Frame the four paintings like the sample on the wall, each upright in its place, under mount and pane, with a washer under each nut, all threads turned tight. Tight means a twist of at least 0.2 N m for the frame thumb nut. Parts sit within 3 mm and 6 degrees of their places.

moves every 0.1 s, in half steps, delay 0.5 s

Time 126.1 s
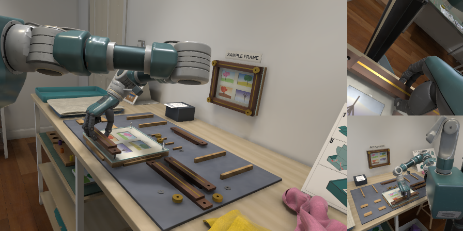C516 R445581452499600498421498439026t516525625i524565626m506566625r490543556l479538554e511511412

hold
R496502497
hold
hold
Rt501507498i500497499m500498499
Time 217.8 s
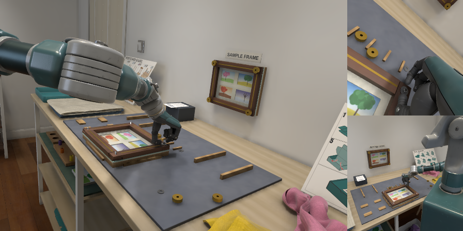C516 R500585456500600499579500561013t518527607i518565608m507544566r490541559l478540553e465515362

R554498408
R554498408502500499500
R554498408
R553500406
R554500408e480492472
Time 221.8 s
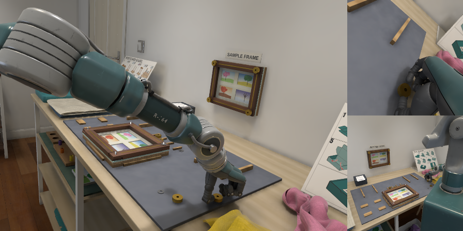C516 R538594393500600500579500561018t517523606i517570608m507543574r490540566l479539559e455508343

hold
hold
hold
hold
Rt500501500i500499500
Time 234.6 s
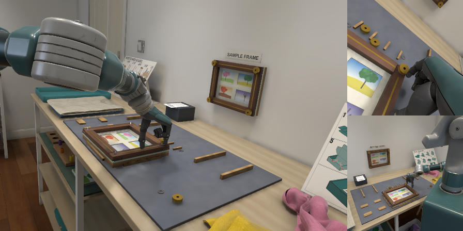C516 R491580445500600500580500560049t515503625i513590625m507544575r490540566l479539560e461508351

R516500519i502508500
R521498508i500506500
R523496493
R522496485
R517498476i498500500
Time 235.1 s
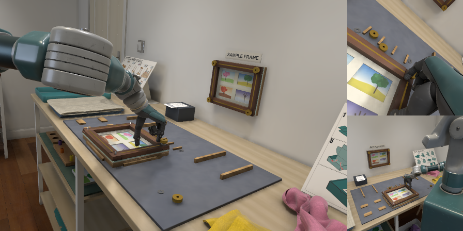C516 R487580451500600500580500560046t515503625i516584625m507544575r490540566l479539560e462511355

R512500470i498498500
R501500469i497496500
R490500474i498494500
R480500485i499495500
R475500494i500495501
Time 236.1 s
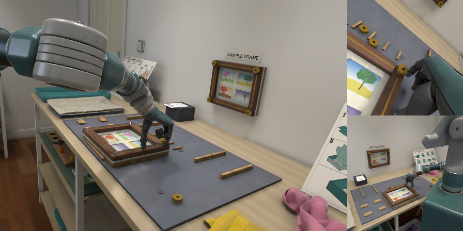C516 R492581445500600500580500560049t515503625i513591625m507544575r490540566l479539560e461508352

R505500529i502506499
R517500516i501507500
R520498506i500505500
R523496493i500504500
R522498485i499502499
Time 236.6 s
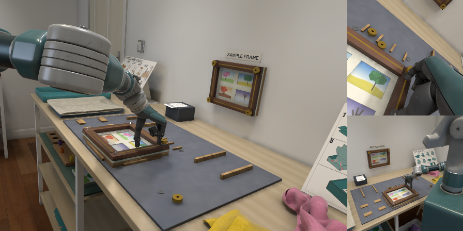C516 R487580449500600500580500560045t515503625i515583626m507544575r490540566l479539560e462510354

R519500475i498502499
R512500470
R501498469i497497500
R490498474i497494501
R479500483i499495501
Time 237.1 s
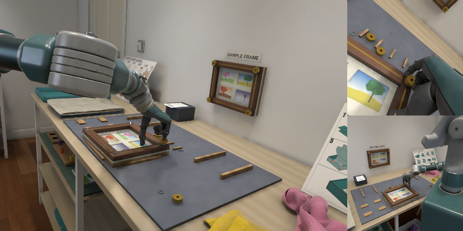C516 R491581453500600500579500561049t515503625i518591626m507544575r490540566l479539560e463512357

R474500492i500494501
R473500504
R472500516i502496501
R474500525
R478500533i504499501
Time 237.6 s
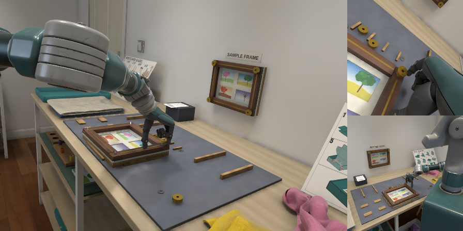C516 R493581446500600500580500560050t515503625i514593625m507544575r490540566l479539560e461509352

R492498535i504504500
R505500529i503507500
R516500519i501508499
R521498508i500506499
R523496493i499502499
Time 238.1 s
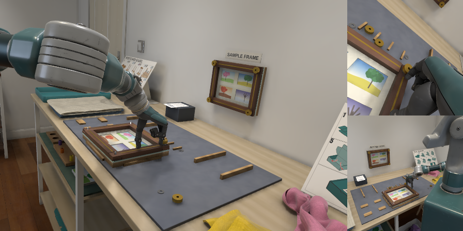C516 R488581447500600500580500560046t515503625i513583626m507544575r490540566l479539560e461509353

R521498483i498501500
R517500476
R512500470i497498500
R501500469i497495500
R489498472i498493501
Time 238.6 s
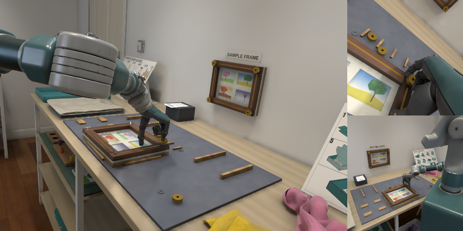C516 R491581453500600500579500561049t515503625i517591625m507544575r490540566l479539560e464512358

R480498485
R475500494i501495501
R473500504i501499500
R471500514
R474500525i503500500
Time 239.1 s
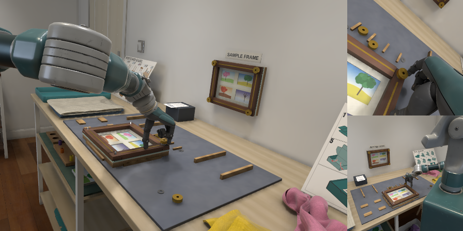C516 R494581447500600500580500561050t515503625i514593625m507544575r490540566l479539560e462509354

R479500534
R492498535i504505500
R505500529i503508500
R517500516i501509499
R519500507
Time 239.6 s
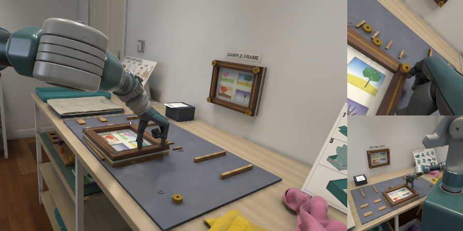C516 R489581446501600500580500560047t515503625i512587625m507544575r490540566l479539560e461508352

R513496500i498500500
hold
Ri498498500
Ri498498500
Ri498498500
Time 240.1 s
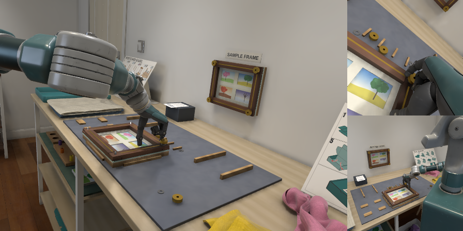C516 R489581453500600500579500561049t515503625i517591625m507544575r490540566l479539560e463512357

R502498495
R505498491i498497500
R508498489
R511500486
R510500484
R508498483i497495500
R503498483i498493500
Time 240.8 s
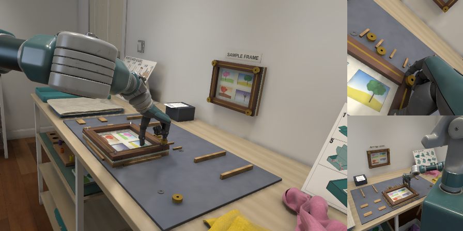C516 R491581453500600500579500561050t515503625i516592625m507544575r490540566l479539560e463512357

R499500485i498492501
R498500486i500491501
R494500487
R491500486i502492501
R488500488
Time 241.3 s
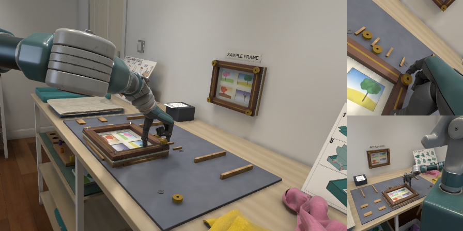C516 R493581451500600500579500561051t515503625i515594625m507544575r490540566l479539560e463511356

R487500491
R486500493i502494500
R483500497
R481500498i503496500
R480500500i503498501
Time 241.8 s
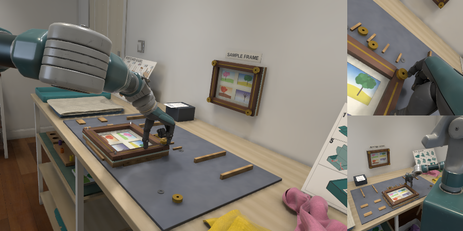C516 R494581447500600500580500560049t515503625i513591625m507544575r490540566l479539560e462509353

R482500504i503500501
R482500509i502501501
R482500513i503502500
R483500515i503504500
R487500515i503507500
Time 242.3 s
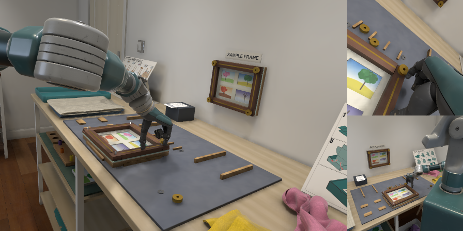C516 R492581446500600500580500560047t515503625i514586625m507544575r490540566l479539560e461508352

R492498515i502509500
R494500516i501510499
R494500516i500511499
R498500514i500513498
R502498514i499513498
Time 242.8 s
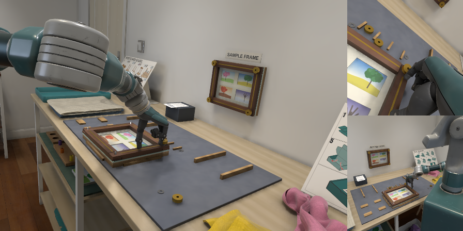C516 R489581447500600500580500560045t515503625i516583626m507544575r490540566l479539560e461509353

R506498513i499513498
R507498510
R509498505i498507499
R510498502i497504499
R510498502i497499500
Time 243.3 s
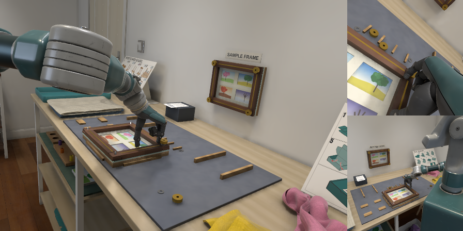C516 R487581450500600500579500561046t515503625i517585626m507544575r490540566l479539560e462511355

R509498500i498497501
R509498496i499495501
R509498491i499495501
R508498489i499494501
R505498491i500493501
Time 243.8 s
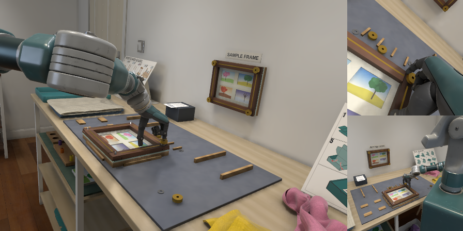C516 R490581452500600500579500561053t515503625i516599624m507544575r490540566l479539560e463512357

R502498490i500493501
R500500487i500492501
R499500485i500491500
R498500486
R496500486i500490501
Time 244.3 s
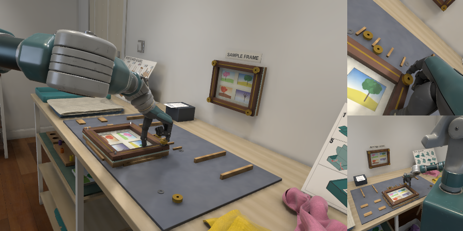C516 R493581451500600500579500561052t515503625i514596625m507544575r490540566l479539560e463512356

R490498487
R488498488i501491501
R487500491
R485500496
R482500500i502496500
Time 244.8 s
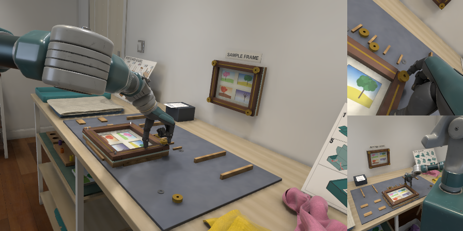C516 R494581449500600500580500561050t515503625i514593625m507544575r490540566l479539560e462510354

R482500500i502500500
R485500501i502502500
Ri502503500
Ri502503500
Ri502504500
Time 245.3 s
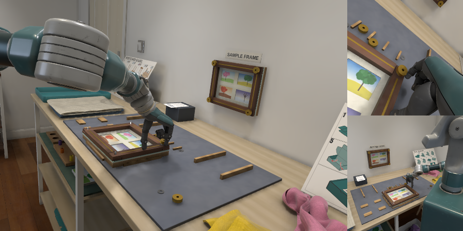C516 R493581446500600500580500560046t515503625i514585625m507544575r490540566l479539560e461508352

hold
R493498499t500504496i501498490
R491498491t500509489i501492482e495498489
R491486486t501512483i501492484e490494485
R493468486t501510486i501491492e488490479
R501464464500492500500t501510492i501490498
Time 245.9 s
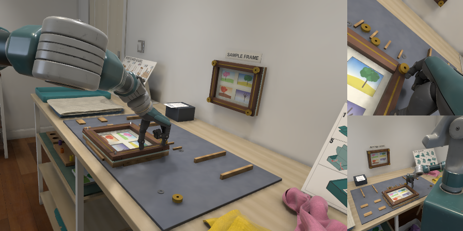C516 R491581445500600500580500560047t515503625i515586625m507544575r490540566l479539560e461508352

R513472434500480500500t500510497i501490500
R524486407500470500500t501510499i501495500
R527496394500466500500t500502500i500499500
R526502397500466500500t500502499i501494498m500500498r500500499l500500499
R525502404500468500500t500497500i500498500m499500500r499500500l501500500e455470462
